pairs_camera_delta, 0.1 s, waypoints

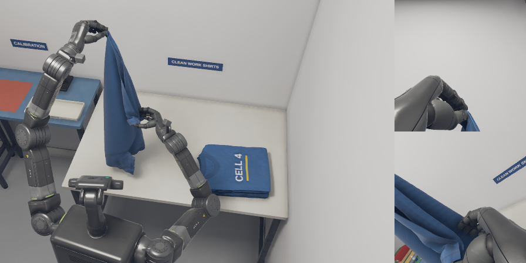R -251 -58 1643, -97 -10 22, 22 -74 63, 60, tips 15 9 124, 21 84 125, 4 84 126, -12 85 121, -27 87 109. L -330 -355 1372, 65 -24 72, 12 97 21, 0, tips 15 -41 125, 20 -53 126, 6 -49 126, -12 -47 122, -28 -49 109. Base. Camera 2444, 4 -65 -76

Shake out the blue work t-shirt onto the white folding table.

R: position x=+7 y=+4 z=+1 rotation rx=+0.3 ry=+0.2 rz=-0.4 grip=+1 thumb thumb_x=+0 thumb_y=+0 thumb_z=+0 index index_x=+0 index_y=+0 index_z=+0 middle middle_x=+0 middle_y=+0 middle_z=+0 ring ring_x=+0 ring_y=+0 ring_z=+0 little little_x=+0 little_y=-1 little_z=+1 | L: position x=-1 y=+1 z=+0 grip=+1 thumb thumb_x=+3 thumb_y=-33 thumb_z=-17 index index_x=-1 index_y=+20 index_z=-9 middle middle_x=-1 middle_y=+10 middle_z=-6 ring ring_x=+0 ring_y=+0 ring_z=+0
